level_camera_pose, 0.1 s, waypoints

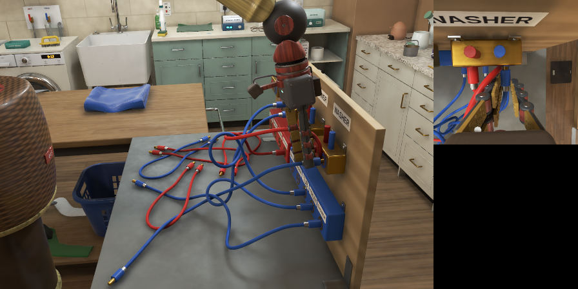R 174 398 747, 19 98 -9, 8 -11 -99, 16. Base. Camera 664, -2 44 90, 100 4 0
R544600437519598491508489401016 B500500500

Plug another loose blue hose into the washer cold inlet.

R547599437523596485508483402000 B500500501
